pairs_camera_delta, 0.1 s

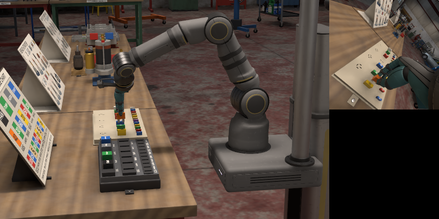R -151 8 1878, 1 96 29, -11 -29 95, 4, tips 13 30 105, 21 46 106, 6 48 105. Base. Camera 628, -1 -96 -29

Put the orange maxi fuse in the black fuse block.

position x=+11 y=+22 z=-74 rotation rx=-0.2 ry=+0.6 rz=-0.3 grip=-4 thumb thumb_x=+2 thumb_y=+17 thumb_z=-6 index index_x=-2 index_y=-10 index_z=-4 middle middle_x=-1 middle_y=-6 middle_z=-3 | base forward=+0 left=+0 turn_left=+0.0
